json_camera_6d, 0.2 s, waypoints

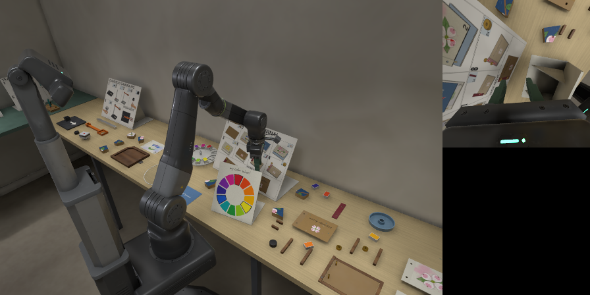R 165 81 1303, 10 85 52, -26 53 -81, 43. Base. Camera 928, -7 -85 -53
{"arm": {"position": [0.165, 0.081, 1.303], "rotation": [0.960, 0.052, -0.276, -0.261, 0.528, -0.808], "gripper": 0.043}, "base": [0.000, 0.000, 0.000]}

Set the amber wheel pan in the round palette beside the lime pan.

{"arm": {"position": [0.206, 0.097, 1.269], "rotation": [0.941, 0.073, -0.330, -0.318, 0.522, -0.792], "gripper": 0.043}, "base": [0.000, 0.000, 0.000]}
